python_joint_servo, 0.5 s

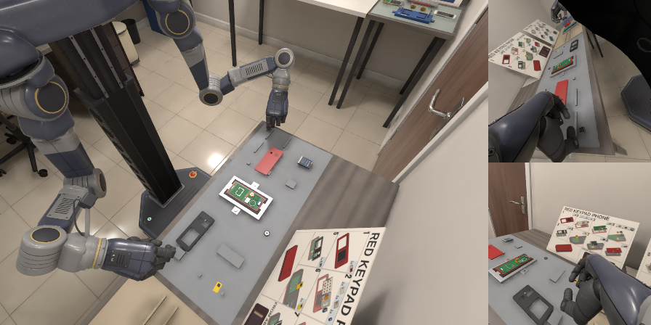R joints 70 14 -34 108 62 -94 -21, 422 -256 136, 6 51 -86, 95 22 20, 5, tips 18 33 106, 18 61 108, 7 44 74, -9 40 66, -21 39 59. L joints 53 17 -16 95 47 -115 -84, 370 311 43, -1 -5 -100, -41 91 -4, 6, tips 17 -32 106, 18 -63 108, 6 -44 74, -10 -40 66, -22 -40 59. Torso joints 614. Base. Camera 685 -277 736, -34 45 -82, 81 58 -2
right.servo_j([1.225, 0.253, -0.598, 1.890, 1.079, -1.640, -0.371])
right.gripper.move(0.005)
right.move_thumb(0.018, 0.033, 0.106)
right.move_index(0.018, 0.061, 0.108)
right.move_middle(0.007, 0.044, 0.074)
right.move_ring(-0.009, 0.040, 0.066)
right.move_little(-0.021, 0.039, 0.059)
left.servo_j([0.933, 0.300, -0.279, 1.650, 0.828, -2.007, -1.471])
left.gripper.move(0.006)
left.move_thumb(0.017, -0.032, 0.106)
left.move_index(0.018, -0.063, 0.108)
left.move_middle(0.006, -0.044, 0.074)
left.move_ring(-0.010, -0.040, 0.066)
left.move_little(-0.022, -0.040, 0.059)
torso.move(0.614)
base.move(0.000, 0.000, 0.000)

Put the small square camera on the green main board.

right.servo_j([1.240, 0.270, -0.577, 1.861, 1.114, -1.659, -0.388])
right.move_thumb(0.018, 0.033, 0.107)
right.move_middle(0.007, 0.044, 0.073)
left.servo_j([0.949, 0.266, -0.318, 1.633, 0.775, -1.989, -1.711])
left.gripper.move(0.007)
left.move_middle(0.006, -0.044, 0.073)
left.move_ring(-0.010, -0.041, 0.066)
left.move_little(-0.021, -0.040, 0.060)
